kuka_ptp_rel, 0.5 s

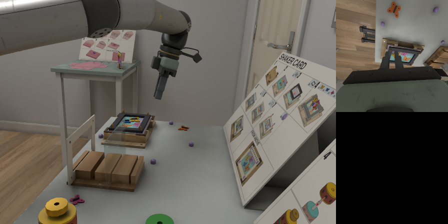R joints 60 74 65 48 -50 93 -125, 568 -389 111, -10 22 -97, -95 -30 3, 13. Torso joints 468. Base. Camera -276 -504 342, 94 9 -32, 11 -99 5

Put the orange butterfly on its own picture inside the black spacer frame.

PTP_REL {A1 0.60, A2 -3.65, A3 -6.86, A4 5.84, A5 -6.28, A6 -11.37, A7 16.59}
GRIP(16.3)
